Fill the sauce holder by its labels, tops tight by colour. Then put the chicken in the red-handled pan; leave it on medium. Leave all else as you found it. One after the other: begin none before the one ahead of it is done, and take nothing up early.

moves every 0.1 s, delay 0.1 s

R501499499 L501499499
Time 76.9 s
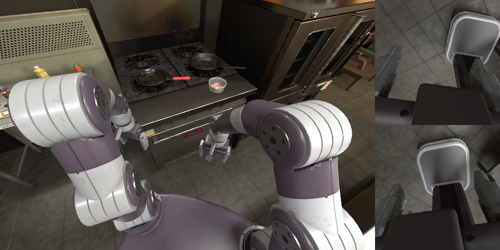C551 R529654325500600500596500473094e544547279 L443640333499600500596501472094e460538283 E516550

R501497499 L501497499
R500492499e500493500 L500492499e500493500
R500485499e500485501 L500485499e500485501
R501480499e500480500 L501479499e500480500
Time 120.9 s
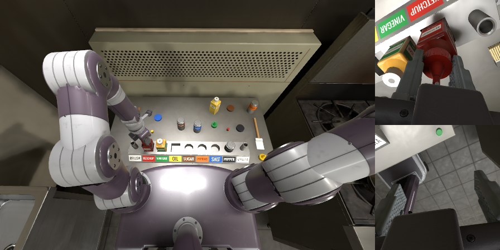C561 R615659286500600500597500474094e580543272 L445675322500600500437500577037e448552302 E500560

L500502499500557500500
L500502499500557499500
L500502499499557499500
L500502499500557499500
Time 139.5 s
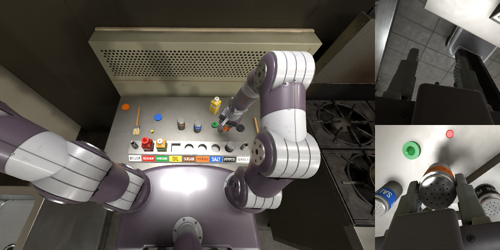C561 R547674342503598518584508446047e548554303 L387658285500600499596500526049e422543272 E500560

R461499466499503495500
R463502466501503493500
R461505465502503493500e474508473
R464507469503503495500e475506485 Le499500500
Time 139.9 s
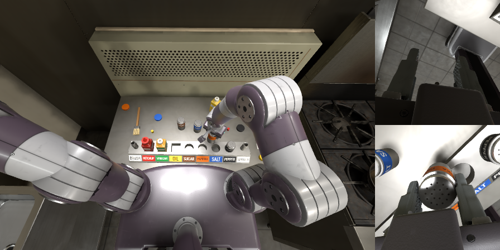C561 R530675327514597519582500442047e536557288 L387658285500600500596500526049e422543272 E500560

R474509479e481504494
R486507488501500501500e489503500
R495503495e496500501
Re499500501
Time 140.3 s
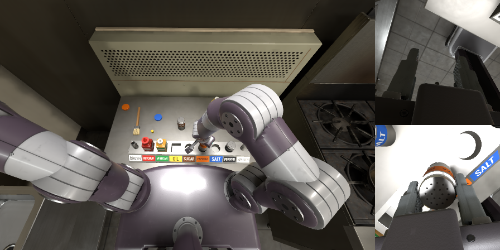C561 R523678321515596521581500441047e531559285 L387658285500600500596500526049e422543272 E500560

hold
hold
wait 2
R501499501
hold
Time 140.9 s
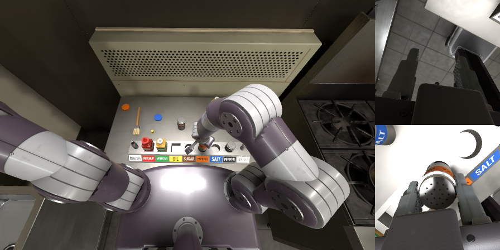C561 R523678321515596521581500441047e531559286 L387658285500600500596500526049e422543272 E500560

R501500500
hold
hold
R500502500
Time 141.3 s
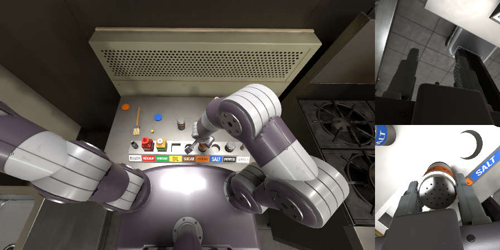C561 R523678321515596521581500441047e530559286 L387658285500600500596500526049e422543272 E500560

R500505499
R501510499
R501514499
R501519500
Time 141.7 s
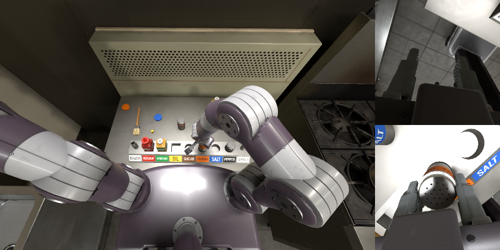C561 R522683321516596521581500441047e529563287 L387658285500600500596500526049e422543272 E500560

R501522499
R501518499
R501512499
hold
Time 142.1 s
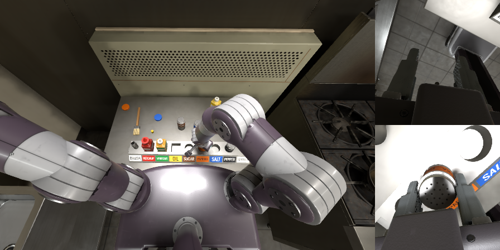C561 R522690321516596521581500441047e528570288 L387658285500600500596500526049e422543272 E500560

hold
R501501500 L501499500
hold
R501501500500500500512
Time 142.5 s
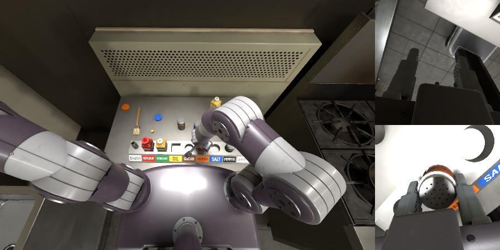C561 R522691321516596522581500441047e528571288 L387658285500600500596500526049e422543272 E500560

hold
R501502500
R501500500
R501497500e499496503
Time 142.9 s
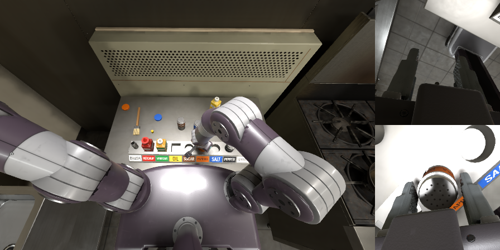C561 R522691321516596522581500441059e528571288 L387658285500600500596500526049e422543272 E500560

R501491500
R501485500
R501477500
R503472502498498501500
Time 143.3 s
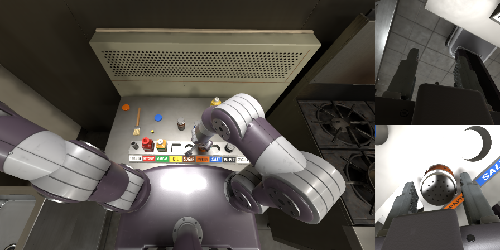C561 R522684321515596521581500442059e529566288 L387659285500600500596500526049e421543272 E500560

R508479511495491503500
R512489521491484505500
R513495523491482506500
R510499518495486504500
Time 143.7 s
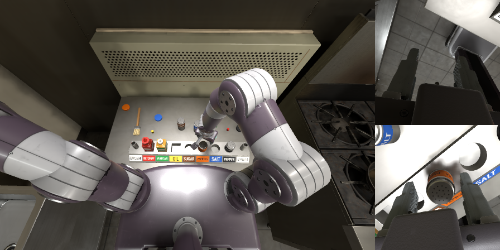C561 R527680329504599512592501461059e532556301 L387659285500600500596500526049e421543272 E500560

R507501512498490502500
R505501508499491501500
R505501506499491500500
R505501507499491501500
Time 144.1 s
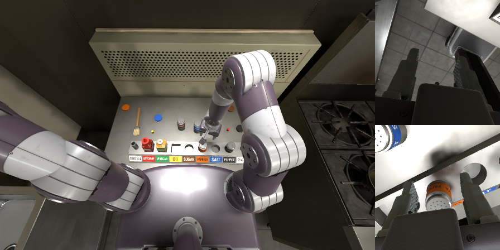C561 R528681332502599510596501473059e534556310 L387659285500600500596500526049e421543272 E500560

R505501509499491501500
R505502509499492501500
R506502509499492501500
R509505513499484500500
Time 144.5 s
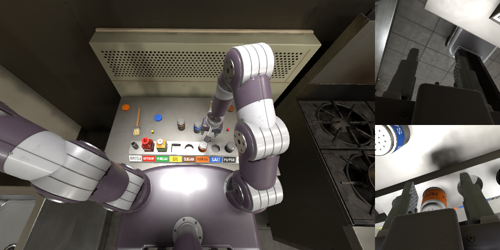C561 R531683336499600508599502489059e536557316 L387660285500600500596500526049e421544272 E500560

R514510522498472498500e512514515 Le503502499
R518515530498464497500e514521513
R521517535497455497500
R523516542496450499500e513514513 Le498497501
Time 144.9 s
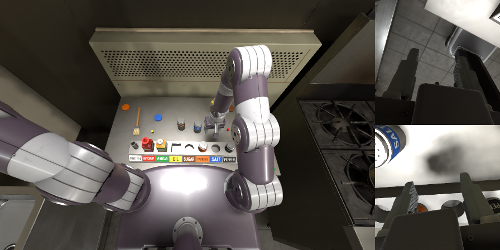C561 R537687346500600505596498529059e541563324 L387658285500600500596500526049e423544272 E500560

R524518541496457499500e519528521
R521514533497469499500
R515507523499481499500
R509502512500490499500
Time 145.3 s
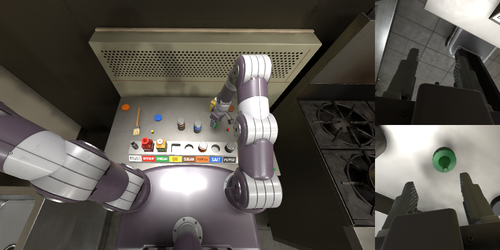C561 R545694361500600499570501572059e547574330 L387659285500600499597500526049e421543272 E500560

R504499504
R502499501
R501500500501500500500
hold
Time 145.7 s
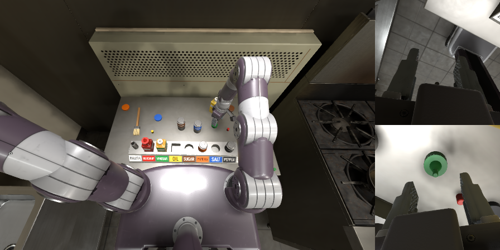C561 R546694363500600500568500573059e548574331 L387659285500600500596500526049e422543272 E500560

R501499499
R500503499
R498511499
R497520500
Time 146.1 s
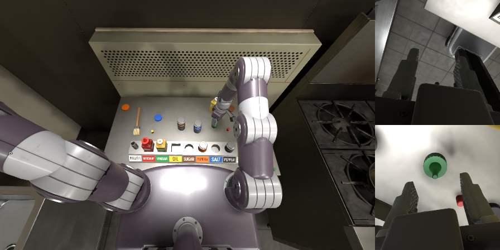C561 R545698362500600500568500573059e547576332 L387659285500600500596500526049e421543272 E500560

R497527502
R498527502
R498520500
R499512499501500500460
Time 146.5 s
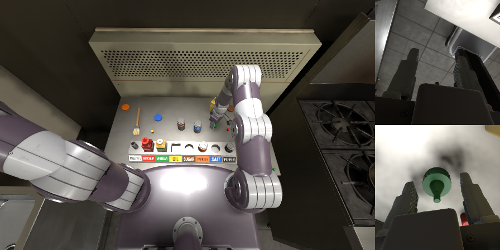C561 R544707363500600499568500573059e546586335 L387659285500600499597500526049e421543272 E500560

R500504499501500500460
R501500499500499500460
R501499499500499500490
R501495500500500500490
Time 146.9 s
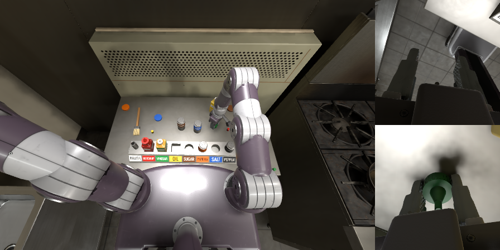C561 R544709363500600500568500574037e546587336 L387659285500600500596500526049e422543272 E500560

R500487500500499500490
R498474498500492500500
R495458495500481500500
R489449492500470500500
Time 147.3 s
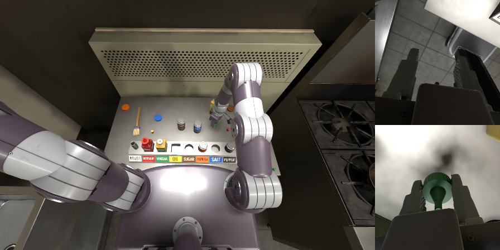C561 R542695362500600501551499586037e545577332 L387659285500600499596500526049e421543272 E500560

R480448487499462500500
R471454483499458500500
R466463481499456500500
R463472480499455500500
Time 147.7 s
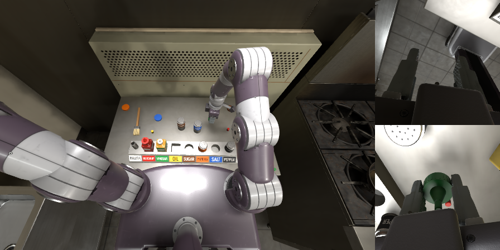C561 R531678357501600501498499600037e538560321 L387659285500600500596500526049e422543272 E500560

R462479479499455500500
R461483478499455501500
R461487477499455501500
R461491477499455501500
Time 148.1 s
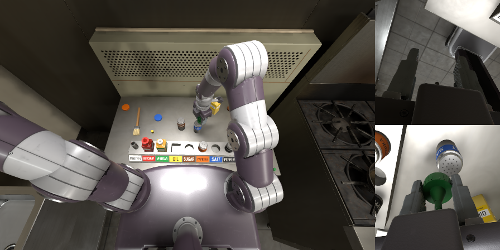C561 R512670346501600500429500571037e528554312 L387659285500600499596500526049e422543272 E500560

R460493477500455501500
R459494476500455501500
R457495476500455500500
R455497475499455500500
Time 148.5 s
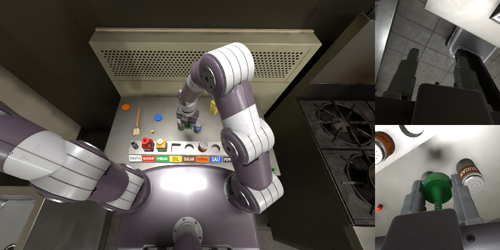C561 R493667336501600501401501510037e518552305 L387659285500600500596500526049e422543272 E500560

R452499473499455501500
R450501472499458501500
R450501473500462501500
R457500476500470501500
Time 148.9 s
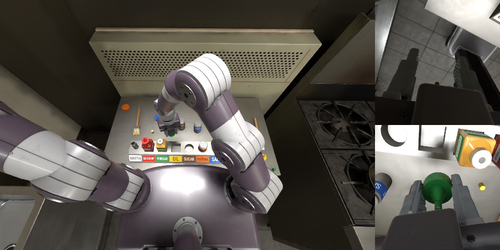C561 R475668326501600501410501457037e506555298 L387659285500600500596500526049e422543272 E500560

R470500482499481501500
R482500490499490501500
R493500495500496501500
hold
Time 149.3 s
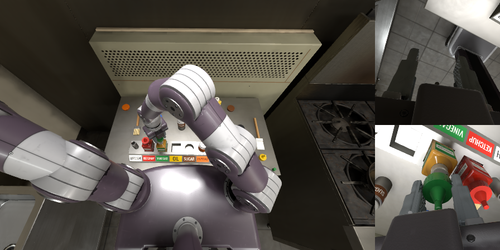C561 R466668320500600500420500440037e502556295 L387659285500600500596500526049e422543272 E500560

hold
hold
R501504500
R501509500
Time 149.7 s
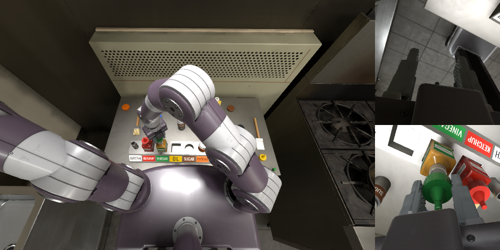C561 R466669320500600500420500441037e501557295 L387659285500600500596500526049e422543272 E500560

R501511499499500500500
R501511499
R501509499
R501507499
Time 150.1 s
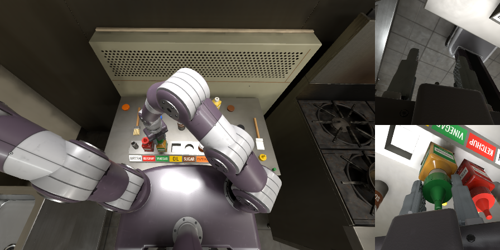C561 R465674320500600499420500441037e499560297 L387659285500600500596500526049e422543272 E500560

R501507499
R501506500501502500500
R501503500500515500500
R501502500500531500500
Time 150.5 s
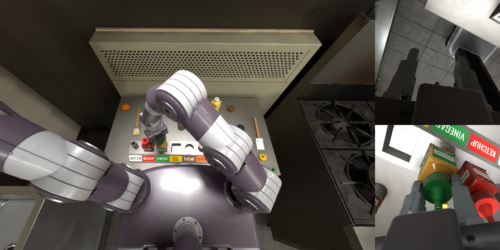C561 R465676321500600499414500448037e498562298 L387659285500600500596500526049e422543273 E500560

R501502499500544500500
R501502499500552500500
R501502499500556500500
R501502499500556500500
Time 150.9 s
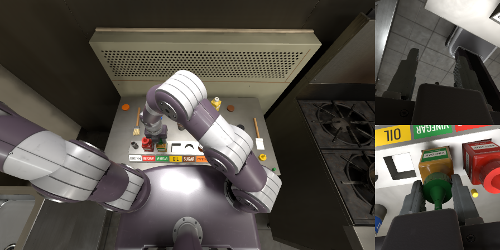C561 R465676320500600500402500520037e498561297 L387659285500600500596500526049e422543272 E500560

R501502499500556500500
R500502499500557500500
R500502499500557500500
R501502499500556501500
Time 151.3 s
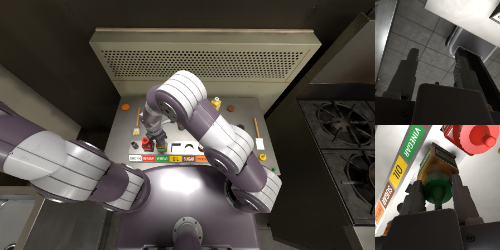C561 R465676320500600500460500592037e498562297 L387659285500600500596500526049e422543272 E500560

R501502500500556501500
R500502500500557501500
R500502500500557500500
R500502500500556501500
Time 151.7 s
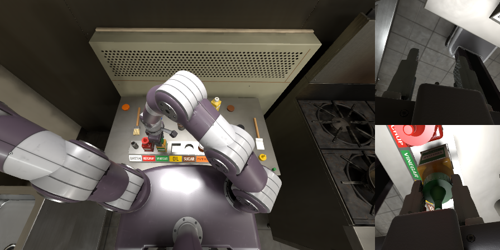C561 R465676321500600500543500590037e498562297 L387659285500600500596500526049e422543273 E500560

R500502500500556501500
R501502500500557501500
R501502500500557501500
R501502500499556500500
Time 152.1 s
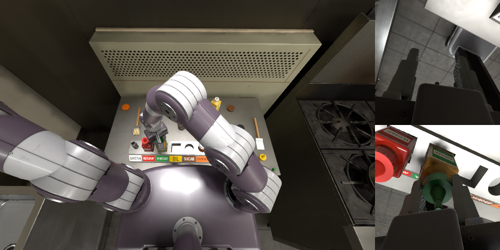C561 R465676321500600501593500536037e498562297 L387659285500600500596500526049e422543272 E500560

R501502500500556500500
R501502499500557501500
R501502500500557501500
R501502500500556501500
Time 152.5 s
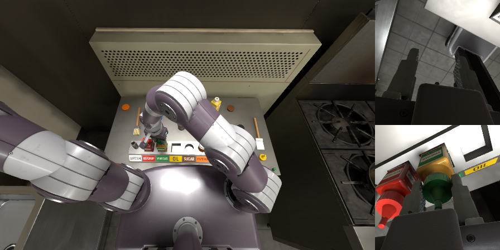C561 R465676321501600500583500445037e498562297 L387659285500600500596500526049e422543272 E500560

R501502500500556501500
R502502500500556501500
R502502500500557501500
R501503500500556500500
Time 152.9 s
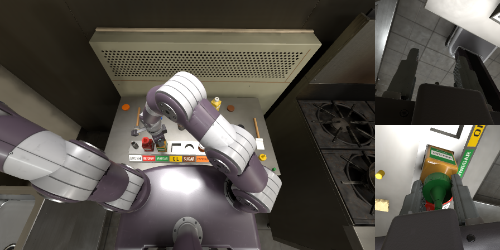C561 R465677321500600500513500401037e498562298 L387659285500600500596500526049e422543273 E500560

R501503499500548500500
R502502499500538500500
R502502499500522500500
R502502499500508500500
